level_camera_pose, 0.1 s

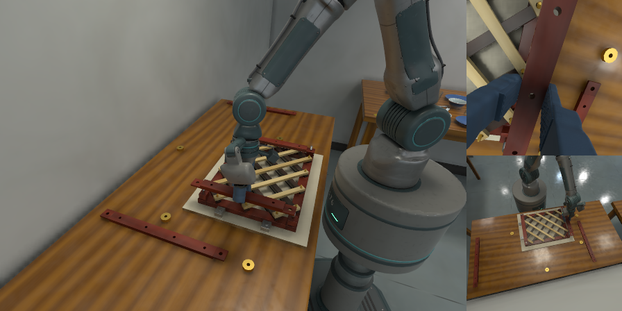R 24 476 510, -6 99 -13, -37 -14 -92, 29. Base. Camera 576, 1 56 83, 100 -2 0
R506619377494599487463486408029 B500500500

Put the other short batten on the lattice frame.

R510619380495599487464486408019
